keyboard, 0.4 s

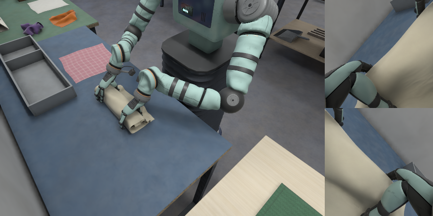R -239 664 651, 0 100 0, -77 0 -63, 78, tips 13 -5 104, 18 84 106, 3 87 105. L -125 663 512, 0 100 0, 77 0 64, 78, tips 12 6 104, 18 -83 106, 3 -87 105. Base. Camera 679, 0 75 66, 100 0 0

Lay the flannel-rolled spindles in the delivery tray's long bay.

R> x34 thumb 0 13 0 index 0 -9 0 middle 0 -14 0 L> x37 thumb 0 -13 0 index 0 13 0 middle 0 14 0
